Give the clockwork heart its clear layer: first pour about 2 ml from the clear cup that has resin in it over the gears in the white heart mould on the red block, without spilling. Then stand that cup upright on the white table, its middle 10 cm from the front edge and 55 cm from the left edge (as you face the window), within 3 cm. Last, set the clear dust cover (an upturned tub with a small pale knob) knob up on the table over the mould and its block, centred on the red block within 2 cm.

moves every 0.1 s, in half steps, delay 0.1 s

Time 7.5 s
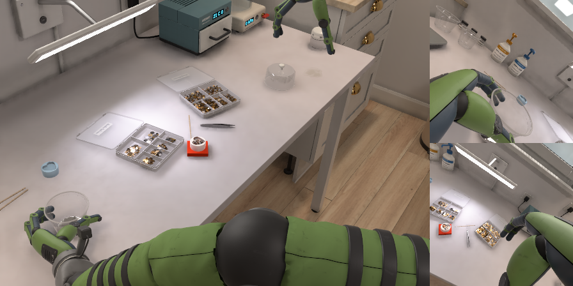C539 R561632510500600500420500559118t515472641i523610644m506610644e665537467 L437694425510535593599500489083t515510644i523411644m506412644e522615341

L507452504
L520428520495500504500
L541422539491500511500
L566438564485500516500
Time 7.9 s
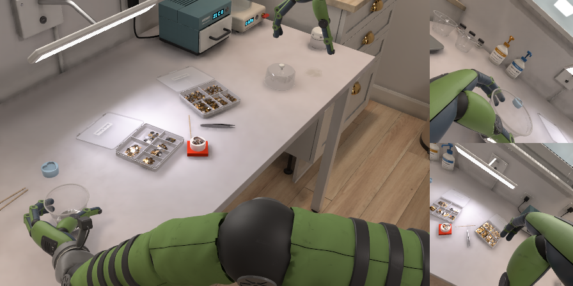C539 R561632510500600500420500559118t515472641i523610644m506610644e665537467 L438688426510535593599501489083t515509644i523411644m506412644e522610340

L582464582480500520500
L595484595476502522500e531430566
L599496600475502524500e539438583
L602500600475502524500e545444596
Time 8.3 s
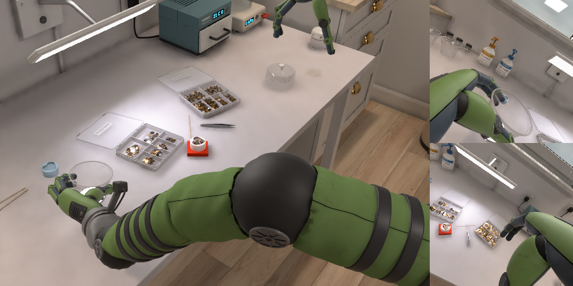C539 R561632510500600500420500559118t515472641i523610644m506610644e665537467 L452683440505547588599512488083t515509644i523411644m506412644e527594348

L602500600475500524500
L600500599475500524500
L599500600474500526500
L599500600474500526500
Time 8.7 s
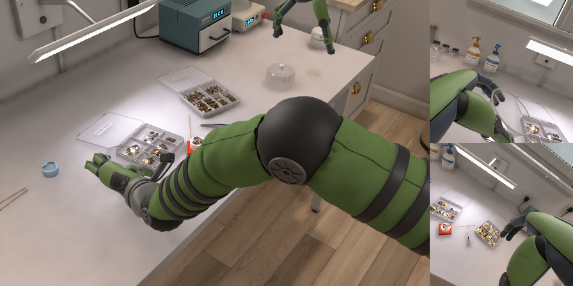C539 R561632510500600500420500559118t515472641i523610644m506610644e665537467 L465683454499557582597521486083t515509644i523411644m506412644e533588360

L601500602474500526500e586472625
L601500602475500524500e595478626
L599500600475500527500
L594500594474500529500
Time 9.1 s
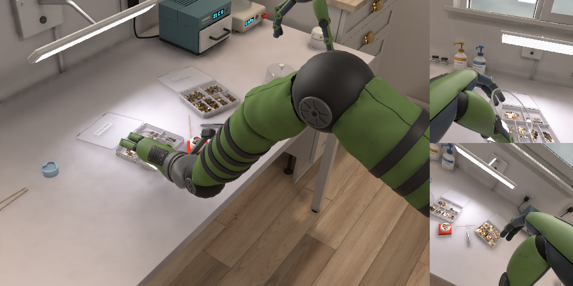C539 R561632510500600500420500559118t515472641i523610644m506610644e665537467 L479685470491568573593531482083t515509644i523411644m506412644e545582378

L587502586471500529500
L569500566471500529500
L552500548473500527500
L533498531473498527500
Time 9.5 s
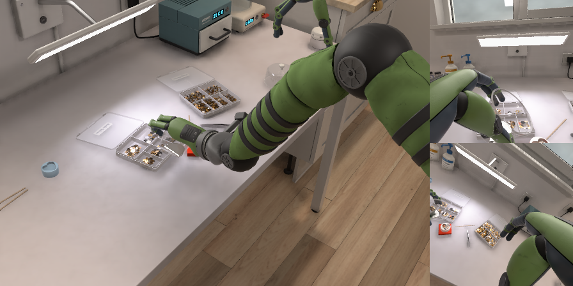C539 R561632511500600500420500559118t515472641i523610644m506610644e665537467 L491686482481576563588542477083t515509644i523411644m506412644e561581396

L522498521473498527500
L516498515473500527500
L516498513475500527500
L515500510475500527500
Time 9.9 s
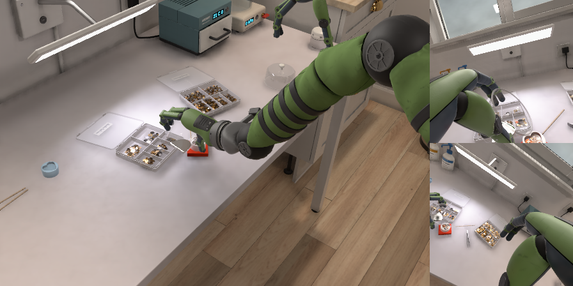C539 R561632511500600500420500559118t515472641i523610644m506610644e665537467 L494686485470580551581550470083t515509644i523411644m506412644e573581405

L514500511475500527500
L512500510478500524500
L509498508481500519500
L507498504
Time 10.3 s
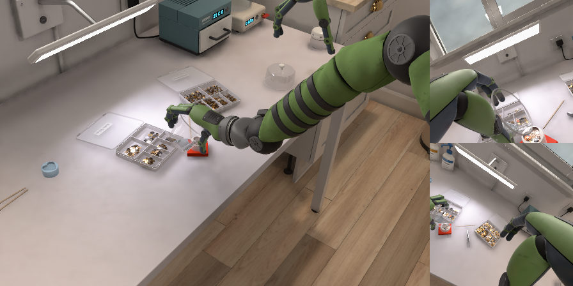C539 R561632511500600500420500559118t515472641i523610644m506610644e665537467 L495686487458582540574556462083t515509644i523411644m506412644e585585413

L504498501493498507500
hold
hold
L501498498
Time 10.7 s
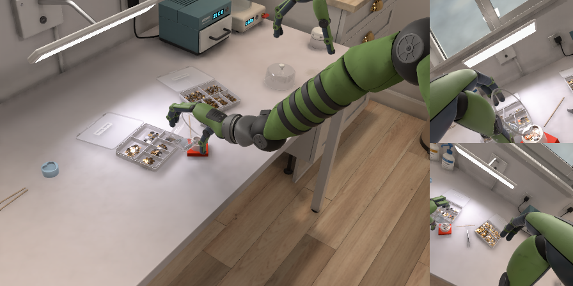C539 R561632511500600500420500559118t515472641i523610644m506610644e665537467 L496686487455582537572557461083t515509644i523411644m506412644e588586414

hold
hold
hold
L501498496t499495501i500506499m500502500
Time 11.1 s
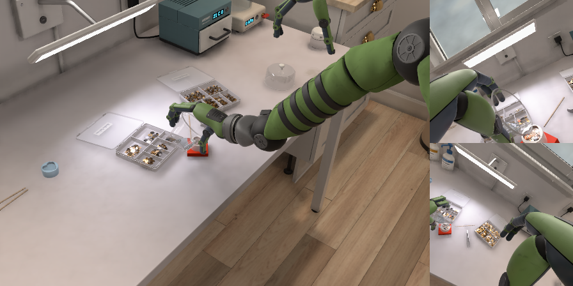C539 R561632511500600500420500559118t515472641i523610644m506610644e665537467 L496687487455582537572557461083t515509644i523411644m506412644e588586415

hold
L499498494
hold
L499498497
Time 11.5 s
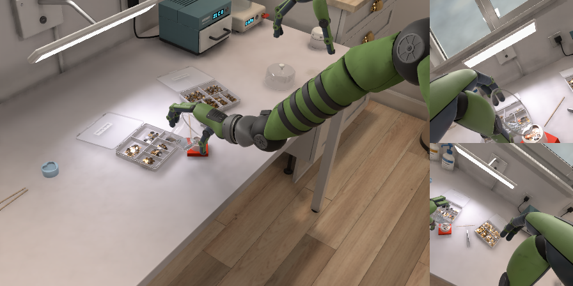C539 R561632511500600500420500559118t515472641i523610644m506610644e665537467 L496687487455582537572557461084t514510643i523411644m506412644e588586415

hold
hold
hold
Lt501494502i500506500
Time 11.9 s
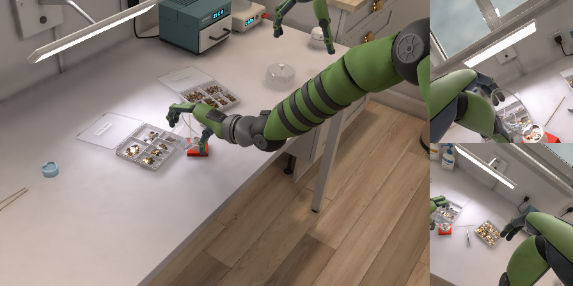C539 R561632511500600500420500559118t515472641i523610644m506610644e665537467 L495687487455582537572557461084t514510643i523411644m506412644e588586415

hold
hold
hold
hold
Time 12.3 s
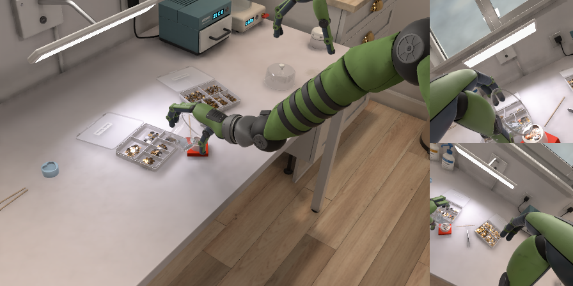C539 R561632511500600500420500559118t515472641i523610644m506610644e665537467 L496687487455582537572557461083t515509644i523410644m506412644e588586415

hold
hold
hold
hold
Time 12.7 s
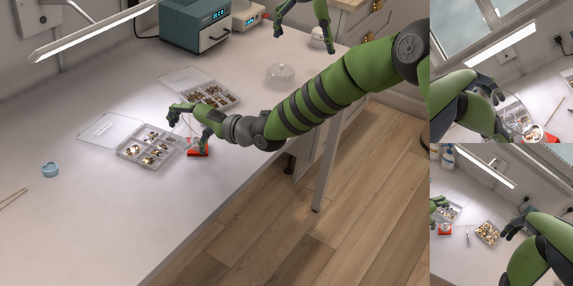C539 R561632511500600500420500559118t515472641i523610644m506610644e665537467 L496687487455582537572557461083t515509644i523410644m506412644e588586415

hold
hold
hold
hold
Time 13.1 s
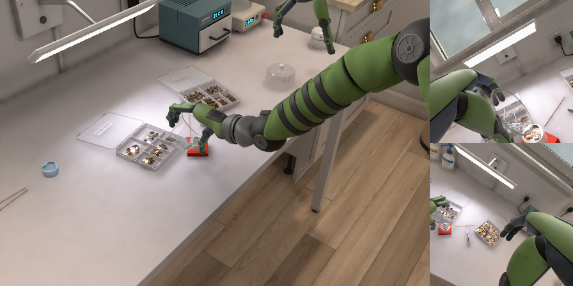C539 R561632511500600500420500559118t515472641i523610644m506610644e665537467 L496687487455582537572557461083t515509644i523410644m506412644e588586415

hold
hold
hold
Lt501495501i499507500
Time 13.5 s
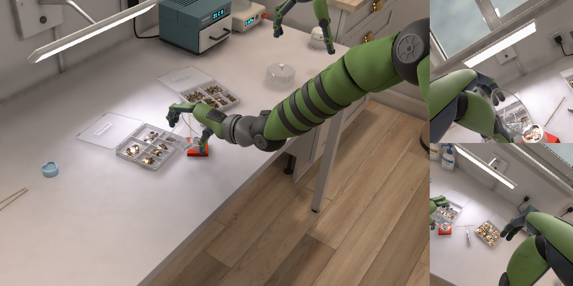C539 R561632511500600500420500559118t515472641i523610644m506610644e665537467 L496687487455582537572557461083t515509644i523410644m506412644e588586415

hold
hold
hold
hold
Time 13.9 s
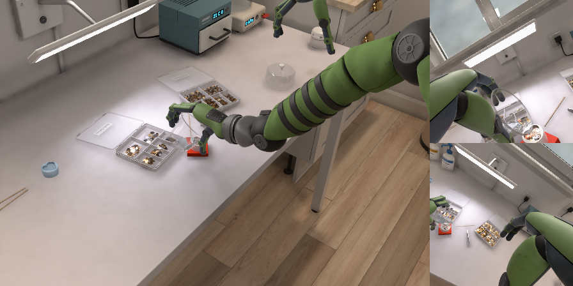C539 R561632511500600500420500559118t515472641i523610644m506610644e665537467 L496687487455582537572557461084t515510643i523411644m506412644e588586415

hold
hold
hold
hold
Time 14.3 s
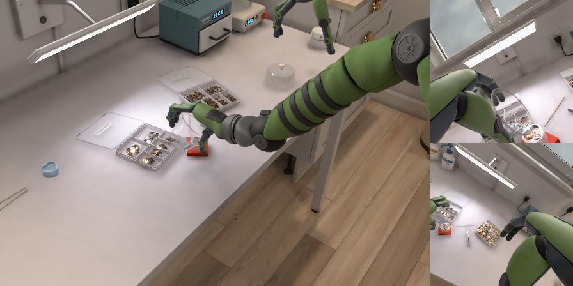C539 R561632511500600500420500559118t515472641i523610644m506610644e665537467 L496687487455582537572557461084t515510643i523411644m506412644e588586415

hold
hold
hold
hold
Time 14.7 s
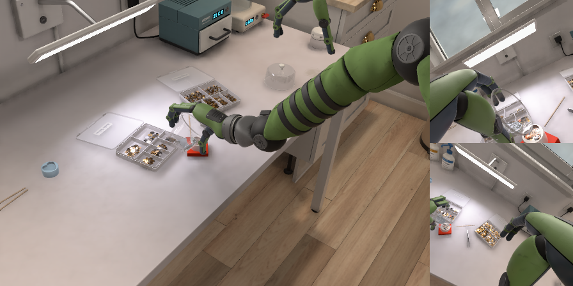C539 R561632511500600500420500559118t515472641i523610644m506610644e665537467 L496687487455582537572557461084t515510643i523411644m506412644e588586415

hold
L503496499493500507500e521512511
L505492503486500515500
L508490505480500520500
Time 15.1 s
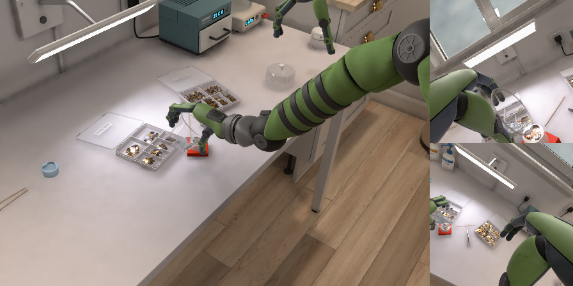C539 R561632510500600500420500559118t515472641i523610644m506610644e665537467 L496686487453581534571558459084t515510643i523411644m506412644e590587416

L510490507478500524500
L510490507478500524500
L512492508478500524500
L508492505484500518500
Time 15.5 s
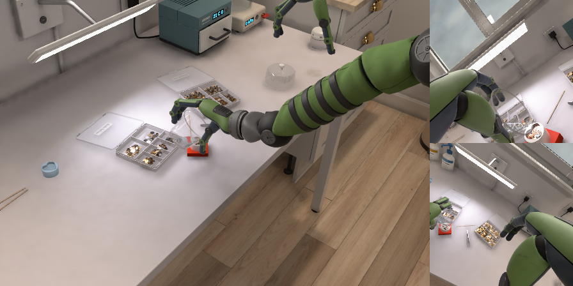C539 R561632511500600500420500559118t515472641i523610644m506610644e665537467 L496685487445579526565560453084t515510643i523411644m506412644e597590419

hold
hold
hold
hold
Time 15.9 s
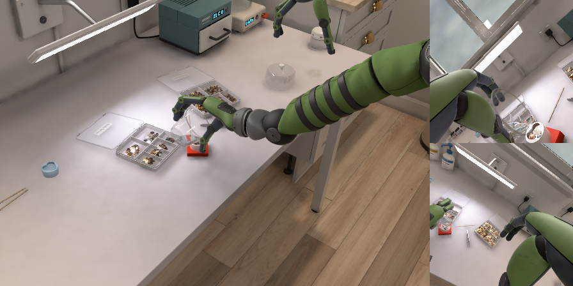C539 R561632511500600500420500559118t515472641i523610644m506610644e665537467 L497685488440577521561561449084t515510643i523411644m506412644e603593421

hold
hold
hold
hold
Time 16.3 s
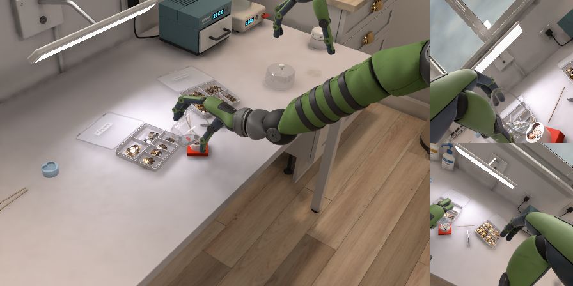C539 R561632511500600500420500559118t515472641i523610644m506610644e665537467 L497685488440577521561561449084t515510643i523411644m506412644e603593421

hold
hold
hold
hold
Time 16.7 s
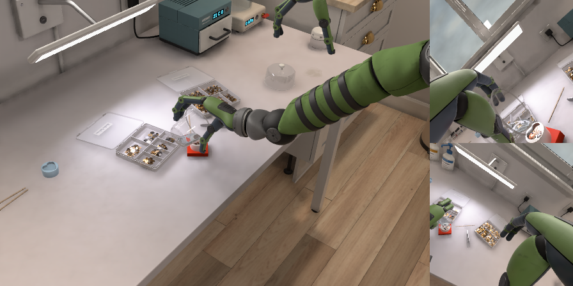C539 R561632511500600500420500559118t515472641i523610644m506610644e665537467 L497685488440577521561561449084t515510643i523411644m506412644e603593421

hold
hold
hold
hold
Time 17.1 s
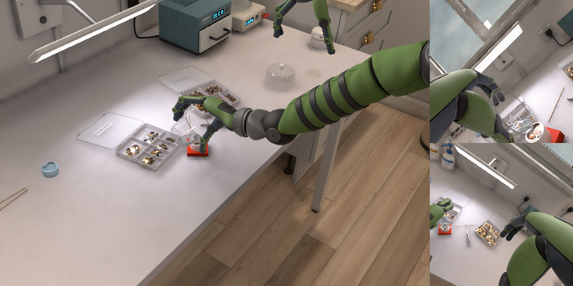C539 R561632511500600500420500559118t515472641i523610644m506610644e665537467 L497685488440577521561561449084t515510643i523411644m506412644e603593421

hold
hold
L499498497501500498500
L496498495507500493500
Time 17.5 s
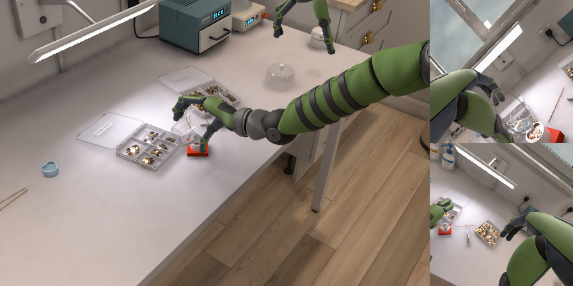C539 R561632511500600500420500559118t515472641i523610644m506610644e665537467 L497685488440577521561561449084t515510643i523411644m506412644e603593421

L494500491513500487500
L490502486523500479500
L488504485527500473500t499495502
L490504486527500473500
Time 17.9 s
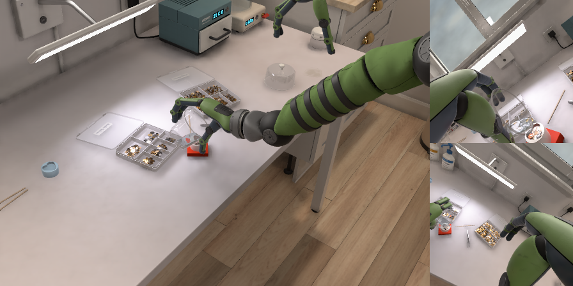C539 R561632511500600500420500559118t515472641i523610644m506610644e665537467 L496685487445579527565560454084t515510643i523411644m506412644e599591420

L492504490522500476500
L495502492514502485500
hold
hold
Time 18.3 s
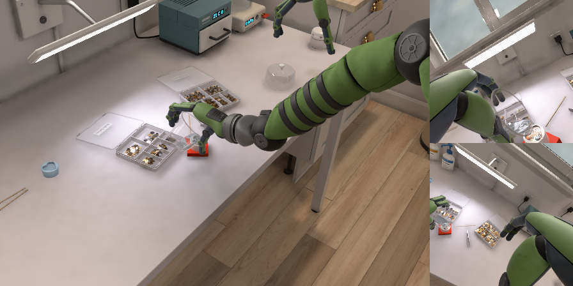C539 R561632511500600500420500559118t515472641i523610644m506610644e665537467 L495686487455582537572557461083t514510644i523411644m506412644e588586415

hold
hold
hold
hold
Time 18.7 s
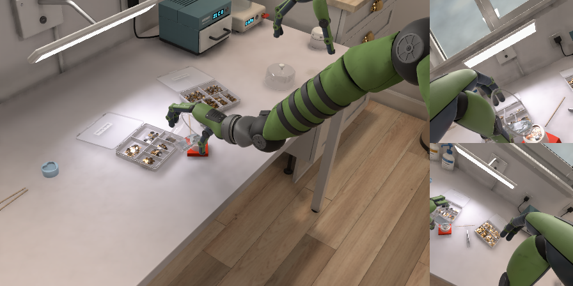C539 R561632511500600500420500559118t515472641i523610644m506610644e665537467 L495686486455582537572557460083t514510644i523411644m506412644e588586414

hold
hold
hold
hold
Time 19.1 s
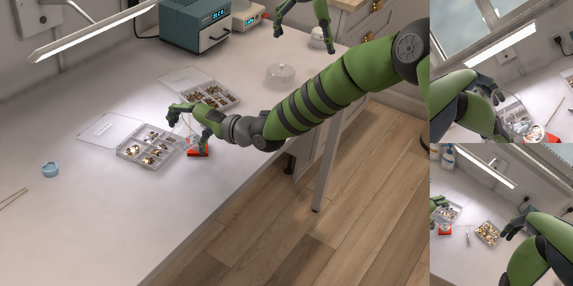C539 R561632511500600500420500559118t515472641i523610644m506610644e665537467 L495686486455582537572557460083t514510644i523411644m506412644e588586414

hold
Lt501495501
hold
hold
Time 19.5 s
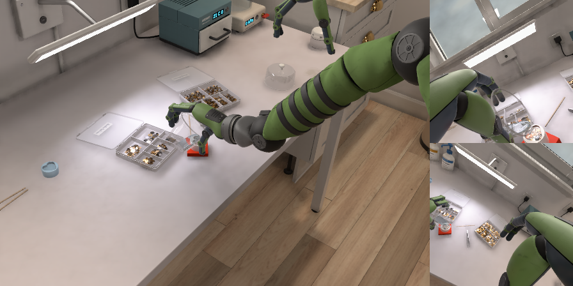C539 R561632511500600500420500559118t515472641i523610644m506610644e665537467 L495686486455582537572557460083t514510644i523411644m506412644e588586414

hold
hold
hold
hold
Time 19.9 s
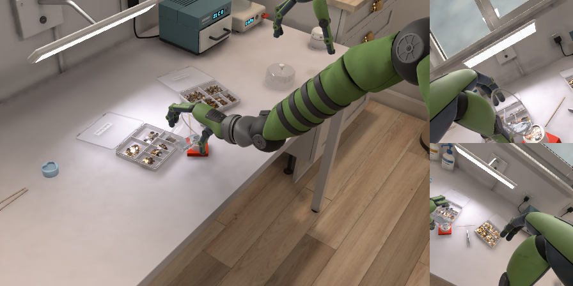C539 R561632511500600500420500559118t515472641i523610644m506610644e665537467 L495686486455582537572557460084t515510644i523411644m506412644e588586414

hold
hold
R501506510t500503501i500496500m500496500 L498496496506500494500
R502514523t500509502i500491500m500491500 L495496492512500489500
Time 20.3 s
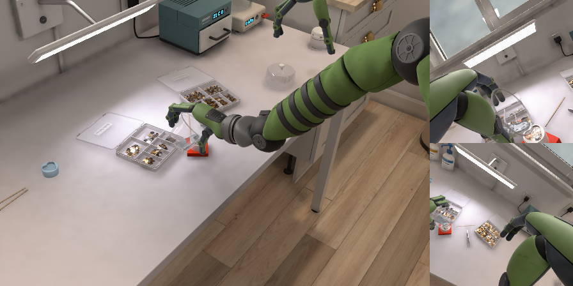C539 R561632511500600500420500559118t515472641i523610644m506610644e665537467 L495686486456582537572557460084t515510644i523411644m506412644e588586414

R503524543t500510502i500488500m500488500 L490494489519498481500
R503530554t500509503i500488500m500488500 L488496485525500476500
R503538569t500510501i500488500m500488500 L485494483529500471500
R505542577t500510500i500488500m500488500 L484494480530500469500e422482451
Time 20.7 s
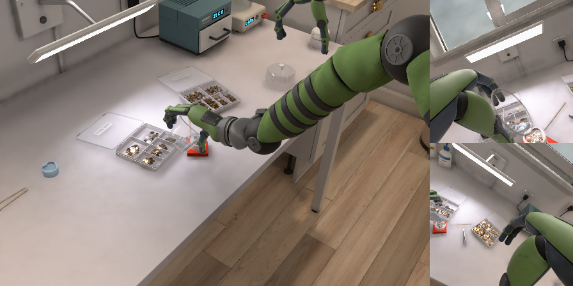C539 R561636517500600500420501559098t515483644i523596644m506596644e663539470 L494686486463581545577554466084t515510644i523411644m506412644e582584411

R506546583t500507499i500488500m500488500 L484494480530500469500
R506548585t500505500i500488500m500488500 L485494479530500469500
R507550588t500503498i500488500m500488500 L482494469532500469500
R507550588t500509499i500495500m500495500 L480494458533500467500
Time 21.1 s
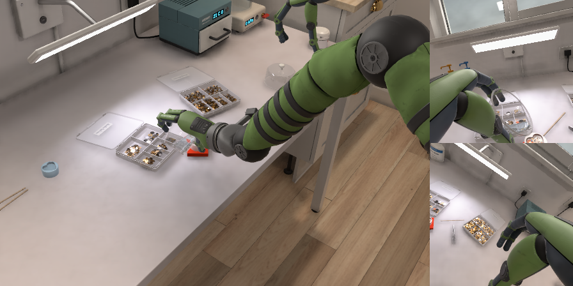C539 R562644532501600500420501559072t515492644i523578644m506579644e660546479 L492685483477577559586544476084t515510644i523411644m506412644e567580401

R505550587t500508501i500495500m500495500 L475494439535500465500
R505548587t500510502m500497500 L472492422535502465500
R504548589t500511502 L469492408537502465500
R506548590t500506501i500495499m500497499 L467494400537502465500
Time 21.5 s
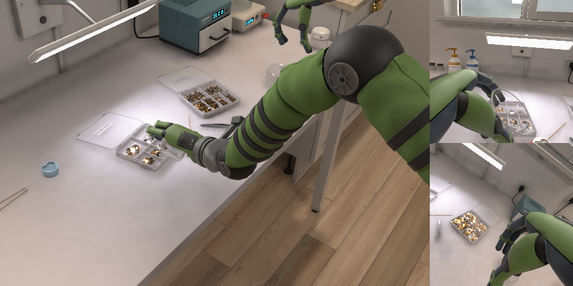C539 R562651544501600500420501559058t515501645i523574644m506574644e658552486 L490684475489570571592534482084t515510644i523411644m506412644e556579390

R506550590t500500499i500499500m500499500 L465496396538500463500e410512382
R507550588t500503500 L465496396537500462500
R507550588t500508501i500497499m500498499 L466498394537502462500
R507550588t500502500i500501500m500501500 L467500393536502464500
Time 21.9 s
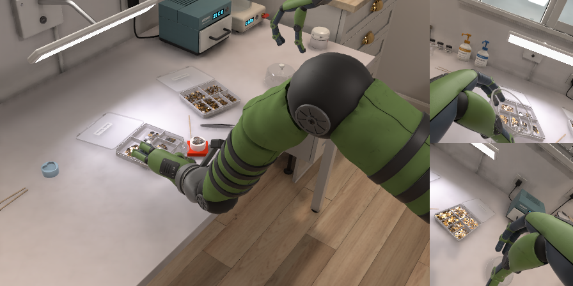C539 R562659558501600499420501559051t515507646i523572644m506573644e656563494 L485683461500555584597519488084t515510644i523411644m506412644e542580372

R505548587t499500500m500501500 L463510388533502467500
R508546584t500498500 L463522385531500470500e444546399
R506542578 L463542388521500478500
R506538568 L467554400513500487500
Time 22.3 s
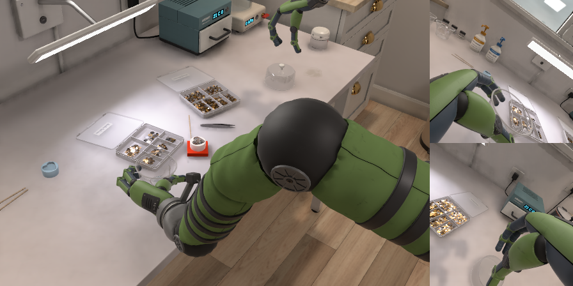C539 R563667572501600499419501559050t515508646i523573644m506573643e655575502 L480684444509539592599504489084t515510644i523411644m506412644e532584354

R505532558 L477558425
R504524545502500501500 L484552451
R503514528 L493536474
hold
